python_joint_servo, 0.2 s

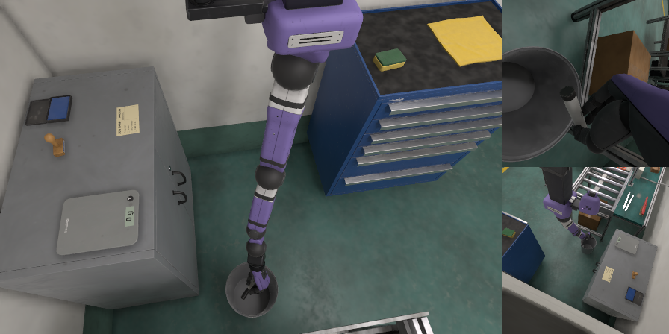R joints -61 14 23 -13 -5 -85, 159 367 386, 57 19 -80, -67 67 -31, 11, tips 15 33 122, 21 60 122, 4 59 123, -12 53 119, -28 55 107. Torso joints 185. Camera 194 557 1762, -7 -48 -87, -99 15 0
arm.servo_j([-1.059, 0.238, 0.407, -0.232, -0.092, -1.477])
arm.gripper.move(0.011)
arm.move_thumb(0.015, 0.033, 0.122)
arm.move_index(0.021, 0.060, 0.122)
arm.move_middle(0.004, 0.059, 0.123)
arm.move_ring(-0.012, 0.053, 0.119)
arm.move_little(-0.028, 0.055, 0.107)
torso.move(0.185)

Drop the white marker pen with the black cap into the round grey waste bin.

arm.servo_j([-1.060, 0.163, 0.577, -0.235, -0.185, -1.455])
arm.gripper.move(0.000)
arm.move_thumb(0.016, 0.042, 0.120)
arm.move_index(0.021, 0.054, 0.121)
arm.move_middle(0.004, 0.057, 0.123)
arm.move_little(-0.028, 0.055, 0.108)
torso.move(0.162)
